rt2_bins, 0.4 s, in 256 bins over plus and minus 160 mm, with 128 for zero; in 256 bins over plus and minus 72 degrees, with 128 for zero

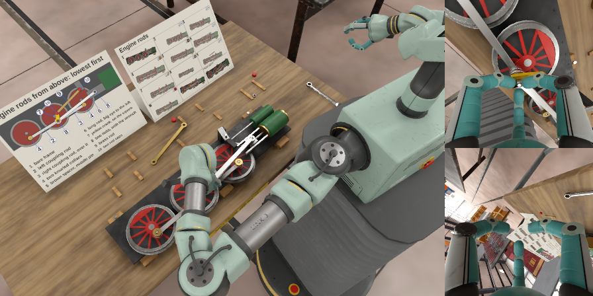R 469 -312 212, 74 36 -58, -53 83 -16, 34, tips 0 -25 133, 22 13 133, -21 12 133. L 249 442 99, 13 -4 -99, 97 19 12, 14, tips 0 14 132, 13 -7 132, -13 -8 132. Base. Camera -187 623 1071, 46 -28 -84, -52 -85 0

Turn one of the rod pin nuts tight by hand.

0 128 128 128 128 128 128 194 128 128 128 128 128 128 128 128 128 128 128 128 119 136 215 231 128 128 128 128 128 128 128 128 128 128 128 128
